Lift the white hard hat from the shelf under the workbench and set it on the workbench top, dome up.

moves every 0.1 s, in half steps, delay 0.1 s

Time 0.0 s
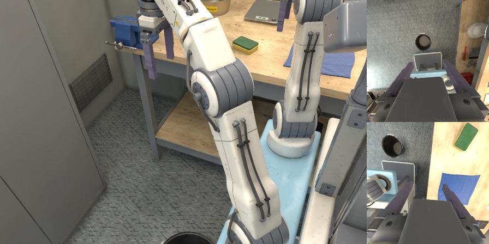C545 R577632496500600500543500590080e573580424 L483613415500600500543500590080e514587361

hold
R492506504503502503500 L495500496500498500500
R482516509509508510500 L488500492500496500500
R462534516517516519500 L474500484500492500500
R445550523526524528500 L464500477500488500500
R428564530532530537500 L450500468500482500500
R420570535537534540500 L439500457500478500500
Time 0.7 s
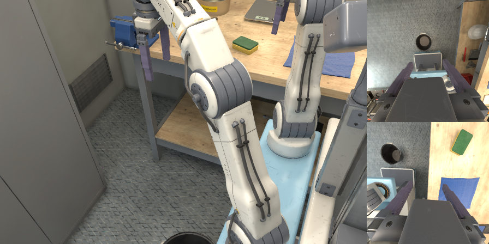C545 R573636498493599507549497587080e572579421 L480613413500600500540500592080e513587360

R415574538536538542500 L431500448500474500500
R412574539536542542500 L429500443500472500500
R415572538536544542500 L433500443500474500500
R417568537535546540500 L443500446499476502500
R421564532532546535500 L453500454499482502500
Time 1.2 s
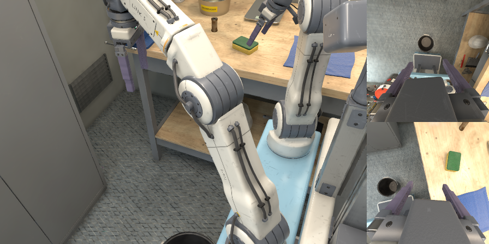C545 R556650505472589534570495571080e572579411 L467613404500600500525500597080e509587357

R426560529529548531500 L464500464499486502500
R431558522527548526500 L476500477500490500500
R436554518526548524500 L488500487
R443550512523548519500
R449548507519550513500
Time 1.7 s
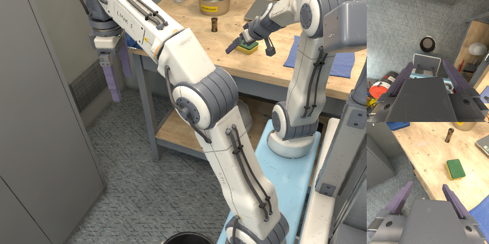C545 R541662511469573561589500545080e573579409 L460613397500600500515500599080e507587355

R455546501518552509500
R457544496518552504500
R462546489518554502500
R467548484520558498500
R474552483523558495500
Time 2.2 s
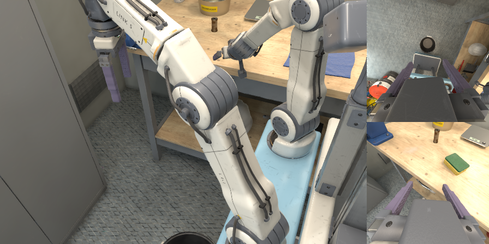C545 R532671511489563576599503512080e569579419 L460613397500600500515500599080e507587354

R481556483526558492500
R488554487526552492500
R494548492524542493500
R499534497517528495500
R501520498510516497500
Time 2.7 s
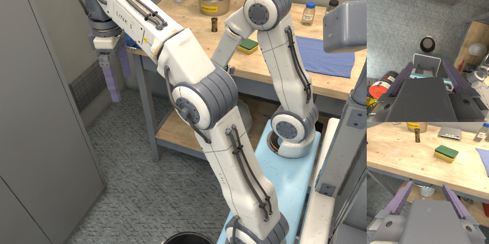C545 R528682508521551584597500476080e545586434 L460613397500600500515500599080e507587355

R500508500
hold
hold
hold
R500502500 L500502500
R500510500e500510500 L500508500e499510502
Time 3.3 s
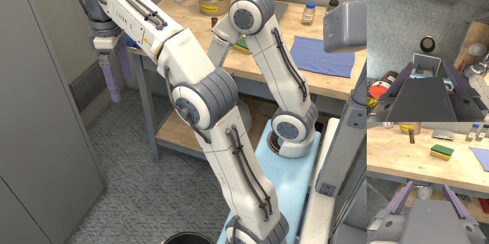C545 R528684508527547584595500469080e539589436 L460613397500600500515500599080e507587355

R500520500e500522500 L500520500e499522502
R500534500e500534500 L500532500e499536502
R500546500e500546500 L500546500e500546500
R500556500e497556503 L500558500e503552497
R500568500e492564506 L500568500e506552494
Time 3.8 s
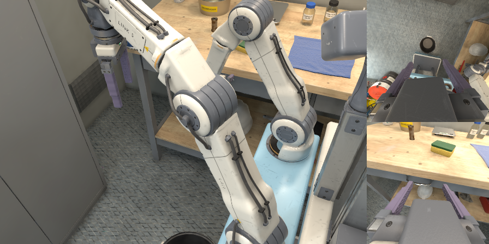C545 R528690508527547584595500469080e539594436 L460618397500600500515500599080e507591355

R500566500e492562504 L501566498e506554496
R500566500e494562504 L501564498e506554496
R500558500e500558500 L500558500e500558500
R500556500e500558500 L500556500e499558502
R500556500e500558500 L500558500e500558500
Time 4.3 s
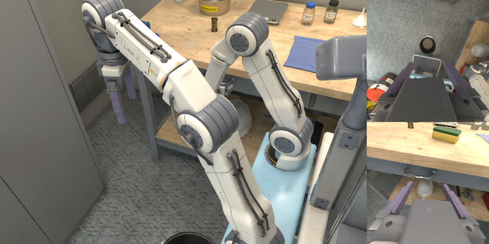C545 R528703508527547584595500469080e537606437 L460631397500600500515500599080e507601354

R500556500e501556498 L500556500e499558502
R500558500e500558500 L500558500e500558500
R500556500e501558498 L500556500e499558502
R500558500e500558500 L500558500e500558500
R500556500e500558500 L500556500e500558500
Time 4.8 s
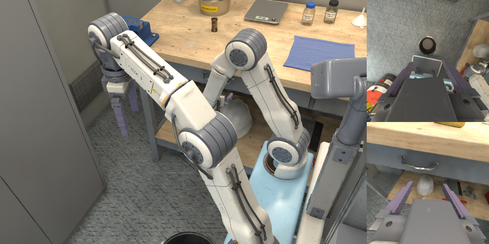C545 R528714508527547584595500469080e538617437 L460642397500600500515500599080e507613354

R500558500e500558500 L500558500e500558500
R500558500e498558499 L500558500e500558500
R500556500e500558500 L500556500e500558500
R500556500e500556500 L500556500e500558500
R500556500e501556498 L501556498e500558500
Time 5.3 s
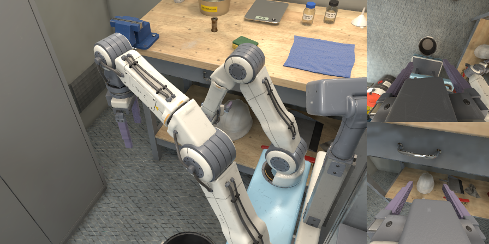C545 R528725508527547584595500469080e537628437 L460653397500600500515500599080e507624354

R500558500e500558500 L500558500e500558500
R500558500e500558500 L500558500e500558500
R500556500e501556498 L500556500e499558502
R501556498e500558500 L500556500e500558500
R501556498e501556498 L500556500e500558500
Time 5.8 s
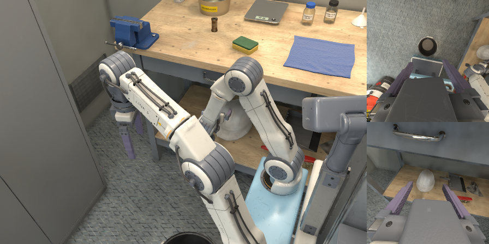C545 R528735508527547584595500469080e537639437 L460663397500600500515500599080e507635354

R500552500e503554497 L500552500e497558503
R500544500e511550493 L500544500e493562508
R500530500e511538493 L500532500e493550508
R500518500
hold
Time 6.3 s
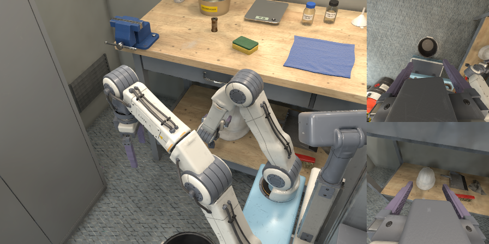C545 R528745508527547584595500469080e539649437 L460673397500600500515500599080e507646354

hold
hold
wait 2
R500502500 L500502500
R500508500e500508500 L500508500e500508500
R500518500e500520500 L500518500e500518500
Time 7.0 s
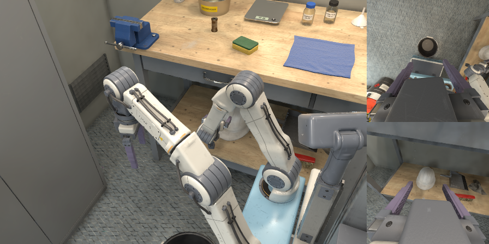C545 R528746508527547584595500469080e539650436 L460674397500600500515500599080e506648355

R500532500e500532500 L500532500e500532500
R500544500e500544500 L500544500e500544500
R500556500e497554503 L500556500e503550497
R502566501e492562506 L500566500e506552494
R502568501e492564506 L501568498e506552494
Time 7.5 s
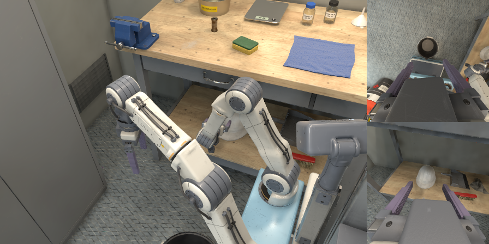C545 R528753508527547584595500469080e539656437 L460681397500600500515500599080e506654355

R502564501e495562502 L501564498e506556496
R500560500e498560499 L500560500e503558499
R500558500e500558500 L500558500e500558500
R500558500e498558499 L500558500e500558500
R500556500e500558500 L500556500e500558500
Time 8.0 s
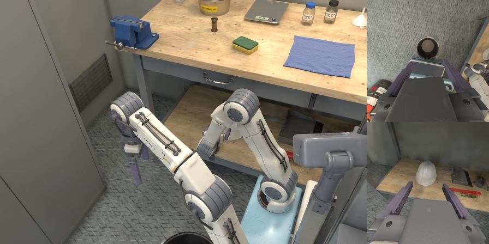C545 R528764508527547584595500469080e538668437 L460692397500600500515500599080e507664354

R500558500e498558499 L500558500e500558500
R500556500e501558498 L500556500e500558500
R500558500e498558499 L500560500e500558500
R500556500e500558500 L500556500e500558500
R500554500e501556498 L500556500e499558502
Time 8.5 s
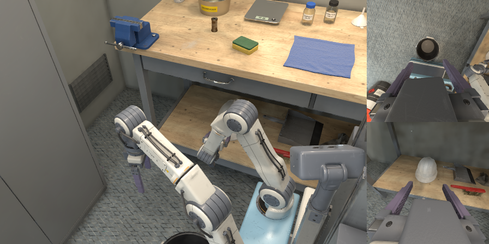C545 R528777508527547584595500469080e538679437 L460705397500600500515500599080e507675354

R500556500e500558500 L500556500e500558500
R500558500e500558500 L500558500e500558500
R500558500e498560499 L500558500e500558500
R500558500e500558500 L500558500e500558500
R500556500e501558498 L500556500e499558502
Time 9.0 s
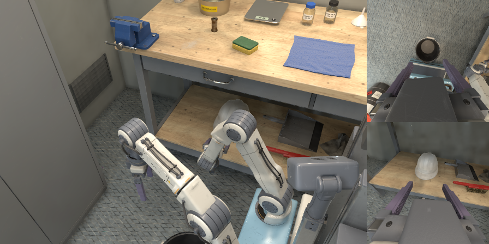C545 R528788508527547584595500469080e538691437 L460716397500600500515500599080e507687354

R500556500e501558498 L500556500e500558500
R500558500e500558500 L500558500e500558500
R500558500e500558500 L500556500e500558500
R500558500e500558500 L500558500e500558500
R501552498e503556497 L502552501e499560502
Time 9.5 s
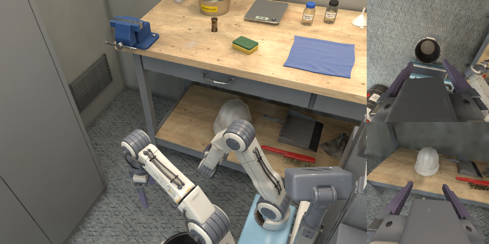C545 R528799508527547584595500469080e538702437 L460727397500600500515500599080e507698354

R501546498e509552493 L500546500e494562506
R500534500e509540493 L500534500e494552506
Re506526496 Le494534504
L501510498
R500504500
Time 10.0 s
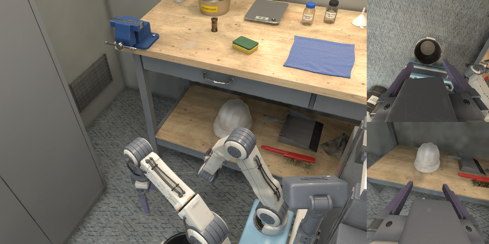C545 R528806508527547584595500469080e539711436 L460734397500600500515500599080e506708355

hold
hold
hold
R506502519499502497500
R511502540499504497500
R523502578497506497500
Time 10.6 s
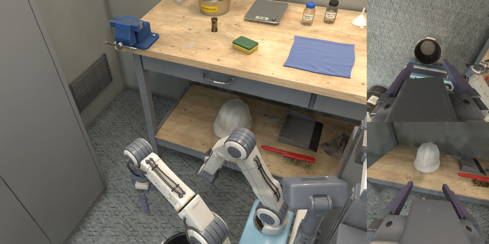C545 R528806508527547584595500469080e539711437 L460735397500600500515500599080e506709354

R532502609494508498500
R541504635492508497500
R546504652492508497500
R550504660494506498500
R552504665496504499500
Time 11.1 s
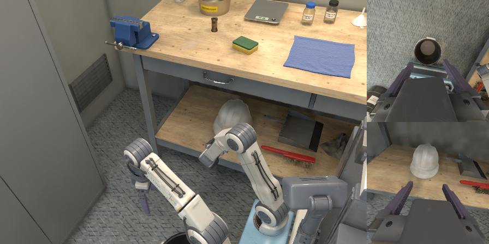C545 R533807526532549581594497465080e541715448 L460735397500600500515500599080e507709354

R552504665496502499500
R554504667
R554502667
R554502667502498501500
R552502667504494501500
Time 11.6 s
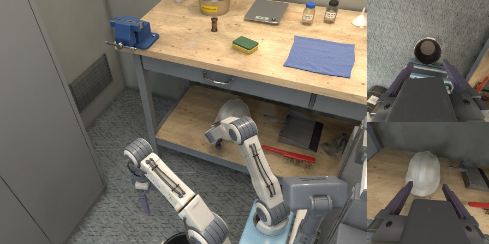C545 R544808561535552578592495462080e546724465 L460735397500600500515500599080e507709354

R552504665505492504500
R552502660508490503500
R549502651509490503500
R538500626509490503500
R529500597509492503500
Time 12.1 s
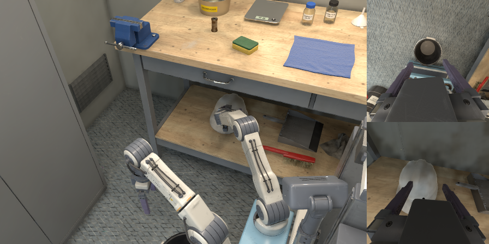C545 R553809589532550580594497465080e552738481 L460735397500600500515500599080e507709354

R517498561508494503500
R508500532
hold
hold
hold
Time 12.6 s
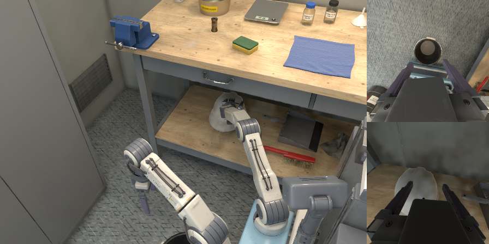C545 R558809605527547584595500469080e555747487 L460735397500600500515500599080e507709354

hold
R497500509502496501500
R495502520504490499500
R492504540509480499500
R489506555511472498500
R485508567513466498500
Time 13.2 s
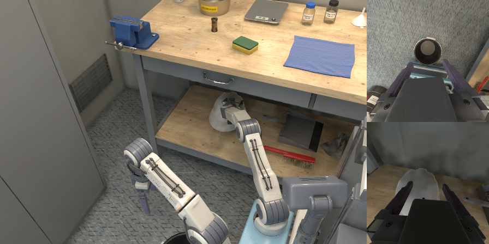C545 R557809607525546585596500472080e556749488 L460735397500600500515500599080e507709354

R484506571515464499500
R486506565515466499500
R486506557513468498500
R490504547511474500500
R491504539509478499500
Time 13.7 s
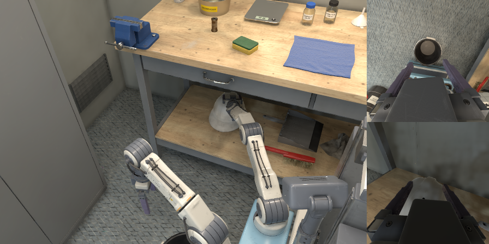C545 R555810620504537593600501495080e561760493 L460735397500600500515500599080e507709354

R493504532506484500500
R496504524504488499500
R496504518504490499500
R497504514503492499500
R499504510503494499500
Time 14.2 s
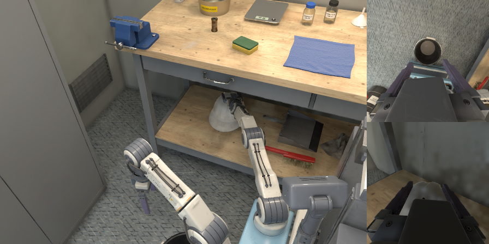C545 R553811626494533594600501506080e564770496 L460735397500600500515500599080e507709354

R499506508
R500506506502496501500
R498508506502496501500
R499510504502496501500
R499514504
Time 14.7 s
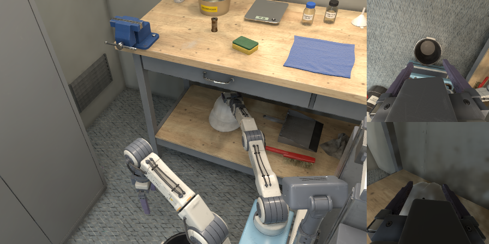C545 R553812628492532594600500509080e565775496 L460735397500600500515500599080e507709354

R499522502502496501500
R499526502
R500522500
R500514500499496502500
R499510497 Le499502502
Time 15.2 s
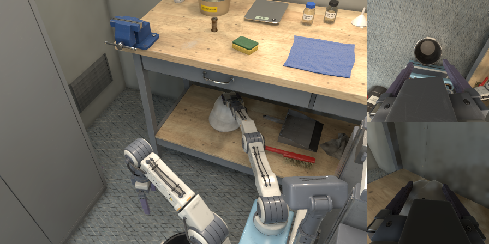C545 R553816628491531595600500510080e565779497 L460735397500600500515500599080e507709354

R497508497497496501500
R498508495
R496508494
R496508492
hold
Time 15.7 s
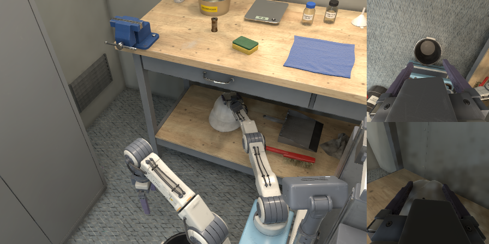C545 R553816628489530595599499511080e565779497 L460735397500600500515500599080e506709354

R498508493
R500508494
R501508492
hold
R501508490497502501500
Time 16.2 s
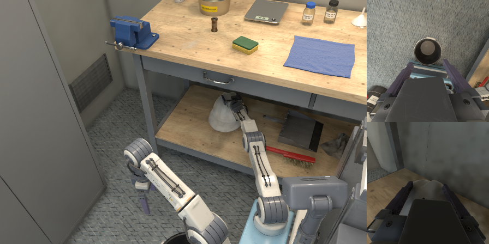C545 R553816628489530595599500512080e565777497 L460735397500600500515500599080e506709354

R502508488
R502508482
R502508475
R502508471
R503508467
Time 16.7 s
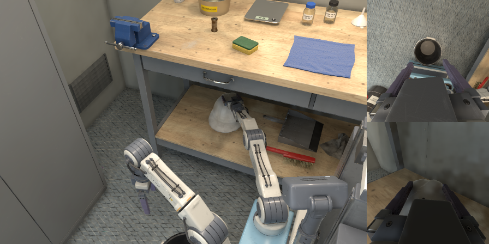C545 R553816626489530595599500511080e565772496 L460735397500600500515500599080e506709355

R504508463
R505508461
R506510458
R505510455
R506510453
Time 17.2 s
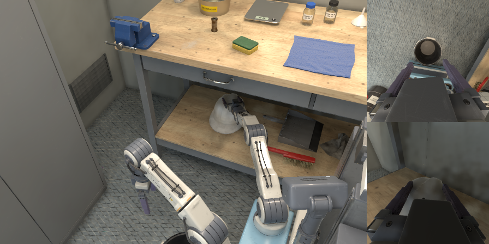C545 R554816619489530595599501511080e566762494 L460735397500600500515500599080e506709355

R506508453
R506498458
R506484466
R504464478
R501448490
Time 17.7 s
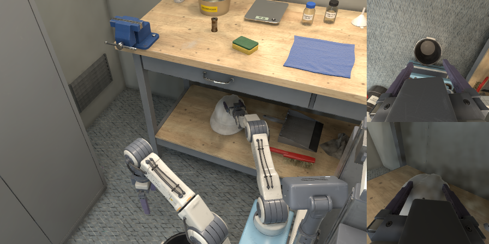C545 R555816611489531594599501511080e566753491 L460735397500600500515500599080e506709355

R499456496
hold
hold
hold
hold
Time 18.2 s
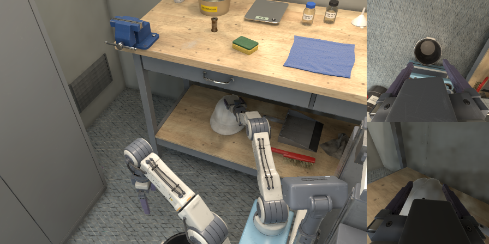C545 R555809610489531594599500511080e566748489 L460735397500600500515500599080e506709355

hold
R499502515
R498506531
R496512554
R494516570
R494518576
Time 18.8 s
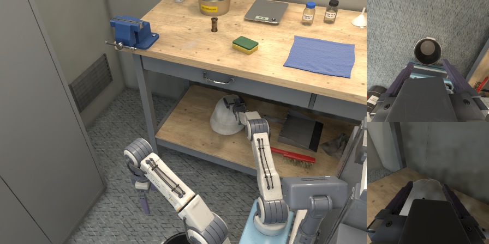C545 R554809613489531594599500511080e566752491 L460735397500600500515500599080e506709354

R494520570
R497522552
R499526534
R500530519
R501532509
